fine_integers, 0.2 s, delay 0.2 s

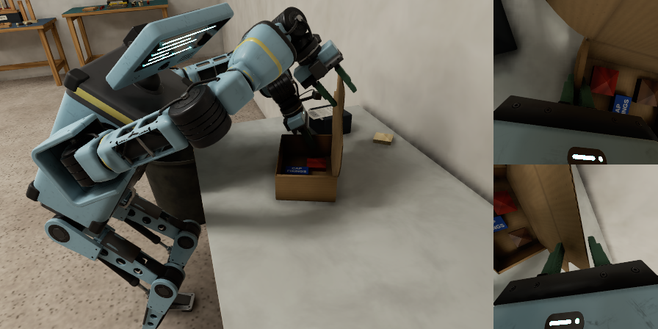R 683 -58 1078, 64 0 -77, 77 0 64, 46. L 617 117 850, 47 0 -89, -1 -100 0, 9. Base. Camera 597 -923 1396, -16 84 -51, 99 15 -7
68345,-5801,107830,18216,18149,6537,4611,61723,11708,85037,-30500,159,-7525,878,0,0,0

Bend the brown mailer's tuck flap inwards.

66305,-5701,107110,18120,18052,6685,0,61724,11704,85055,-30483,189,-7529,0,0,5,-4
